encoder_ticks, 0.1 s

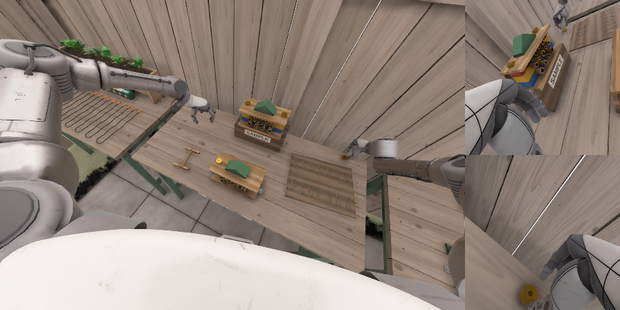R joints 58 54 -117 50 25 -2 105, 729 -535 45, 0 0 -100, 99 -17 0, 21, tips 14 25 134, 17 77 136, 7 47 80, -11 43 71. L joints 75 63 -96 91 116 -28 -36, 681 271 201, 0 0 -100, -48 88 0, 59, tips 12 -13 134, 26 -88 135, 7 -88 135, -11 -44 72. Torso joints 904. Base. Camera 127 13 770, 54 11 -83, 19 -98 0
2707,2664,714,2622,2334,2030,3241,21,14,25,134,17,77,136,7,47,80,-11,43,71,2902,2761,957,3087,3364,1734,1635,59,12,-13,134,26,-88,135,7,-88,135,-11,-44,72,904,0,0,2048

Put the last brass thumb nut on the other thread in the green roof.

2693,2647,722,2597,2337,2035,3236,21,15,25,134,16,76,136,7,47,81,-11,43,71,2902,2761,957,3086,3364,1734,1634,59,12,-14,134,26,-88,135,7,-88,135,-11,-44,72,903,0,0,2048
